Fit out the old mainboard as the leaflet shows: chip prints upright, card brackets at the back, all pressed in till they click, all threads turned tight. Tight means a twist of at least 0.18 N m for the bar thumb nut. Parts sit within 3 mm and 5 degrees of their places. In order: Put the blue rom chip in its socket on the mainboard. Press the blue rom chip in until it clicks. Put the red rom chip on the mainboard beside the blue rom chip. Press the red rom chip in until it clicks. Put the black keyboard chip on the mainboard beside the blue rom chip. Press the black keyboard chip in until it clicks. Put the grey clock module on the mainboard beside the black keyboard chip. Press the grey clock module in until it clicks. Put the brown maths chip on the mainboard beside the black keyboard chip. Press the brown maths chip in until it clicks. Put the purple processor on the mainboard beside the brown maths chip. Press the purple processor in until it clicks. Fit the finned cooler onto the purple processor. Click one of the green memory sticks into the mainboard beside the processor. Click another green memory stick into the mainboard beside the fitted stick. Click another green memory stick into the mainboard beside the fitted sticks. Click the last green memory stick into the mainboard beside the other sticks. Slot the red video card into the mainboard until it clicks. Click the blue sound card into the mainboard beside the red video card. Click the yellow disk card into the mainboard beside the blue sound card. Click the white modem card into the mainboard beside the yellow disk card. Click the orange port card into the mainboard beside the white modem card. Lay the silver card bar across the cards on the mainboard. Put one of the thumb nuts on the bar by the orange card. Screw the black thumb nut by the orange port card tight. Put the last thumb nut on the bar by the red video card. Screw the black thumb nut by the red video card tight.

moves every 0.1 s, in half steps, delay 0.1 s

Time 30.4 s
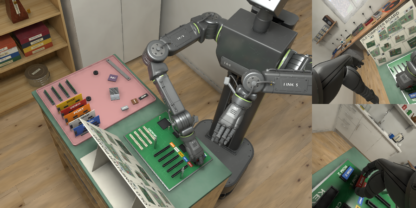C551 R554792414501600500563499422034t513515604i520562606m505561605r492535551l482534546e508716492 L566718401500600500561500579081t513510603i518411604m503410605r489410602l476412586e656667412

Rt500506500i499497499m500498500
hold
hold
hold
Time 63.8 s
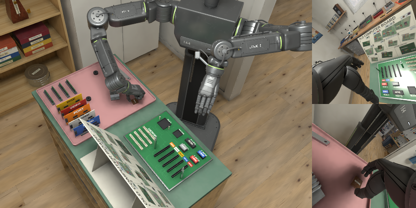C551 R487792494500600500588500547040t513513604i520566605m506566605r492534555l482533551e444714542 L551718432500600500537500593081t513510603i518411604m503410605r489410602l476412586e635667467

R501522504
R501522502t500502500i500498500m500497500
R501520502t500505500i500495500m500495500
R501516502m500495500
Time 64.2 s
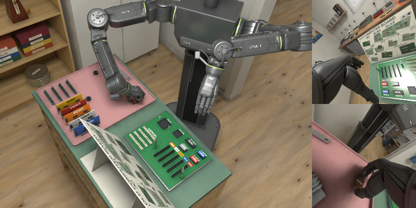C551 R487795495500600500588500547038t513514604i520565605m506564605r492534555l482533551e444716542 L551718432500600500537500593081t513510603i518411604m503410605r489410602l476412586e635667467

R501510502t500504500i500496500m500495500
Rt500504500i500496500m500495500
Rt500504500i500496500m500495500
Rt500499500i500496500m499500500
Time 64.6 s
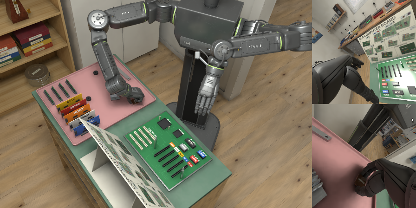C551 R487797495500600500588500547028t513518605i520559605m506558605r492534555l482533551e445717541 L551718432500600500537500593081t513510603i518411604m503410605r489410602l476412586e635667467

Ri500498501m500501500
Rt500506499i500499500m500497499l500500499
Rt500508499r500500498l500500498
Rm500496499
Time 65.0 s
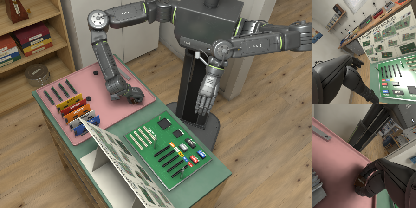C551 R487797495500600500588500547027t513518605i520558605m505558605r492534555l482533550e445717541 L551718432500600500537500593081t513510603i518411604m503410605r489410602l476412586e635667467

Ri500498499r500500497l501500498
R501492502l501500498
R503482500r500500498
R510466484500506500500
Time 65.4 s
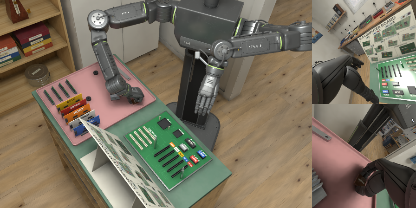C551 R487796495500600500588500547027t513519605i520558605m505558605r492534552l483533547e445716542 L551718432500600500537500593081t513510603i518411604m503410605r489410602l476412586e635667467

R518456466500516500500e506480479
R529458442500540500500t501506499r500501499l500501499
R539466429500564500500
R542476423500584500500
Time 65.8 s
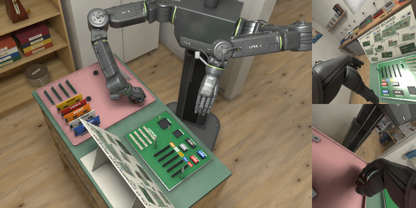C551 R490790487500600500595500532027t513519605i520558605m506558605r492534551l482534546e445714539 L551718432500600500537500593081t513510603i518411604m503410605r489410602l476412586e635667467

R540484425500592500500e502490493
R538488432499596498500e500486497
R537490436497598500500e503476492
R539492442497598500500
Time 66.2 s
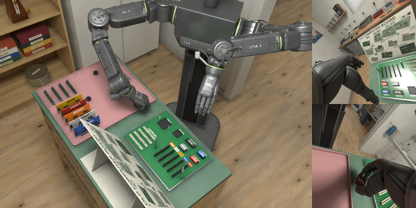C551 R496788476499600501598501482027t513519605i520558605m506558605r492535551l482534546e446712538 L551718432500600500537500593081t513510603i518411604m503410605r489410602l476412586e635667467

R539494447497598500500e508462482
R541492453497594500500e513462473
R541492459497590500500e513474473
R546490462497588497500e510508475
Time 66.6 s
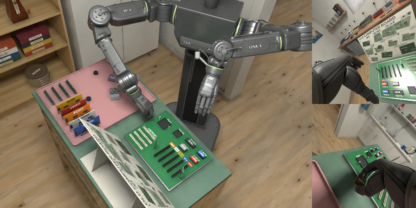C551 R501788468498600502577503436027t513519605i520558605m506558605r492535551l482534546e447706534 L551718432500600500537500593081t513510603i518411604m503410605r489410602l476412586e635667467

R549492462496590498500e508546479 Le496498498
R551492461496594498500
R551490458493600501500
R552488459493602501500
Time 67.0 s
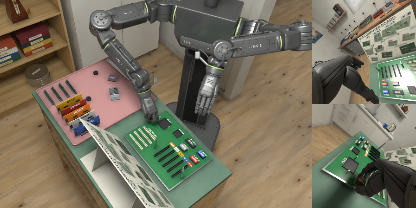C551 R509787463499600503539503408027t513519605i520558605m506558605r492535551l482534546e449713530 L551718432500600500537500593081t513510603i518411604m503410605r489410602l476412586e635667467

R556488461493602501500e549552422
R559488464493600501500e566532405
R564490467496600501500e588512388
R567490468496598501500e609482378
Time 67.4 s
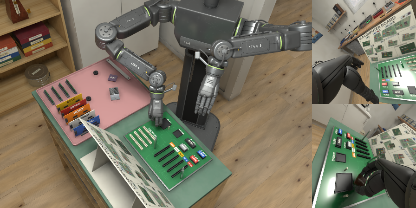C551 R517786457500600502486502401027t513519605i520558605m506558605r492535551l482534546e458720517 L551718432500600500537500593081t513510603i518411604m503410605r489410602l476412586e635667467

R573492468497598503500e639430367 Le499500498
R579496465497598503500e674400368
R583500461498598504500e700396383
R576514465497580505500e683432414
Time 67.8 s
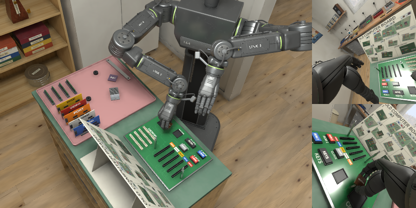C551 R529786451501600502439502421027t513519605i520558605m506558605r492535551l482534546e481708498 L551718432500600500537500593081t513510603i518411604m503410605r489410602l476412586e635667467

R561532473498556504500e638486445
R539534484497530503500e586512470
R520524493e539520487
R506512500e514510495
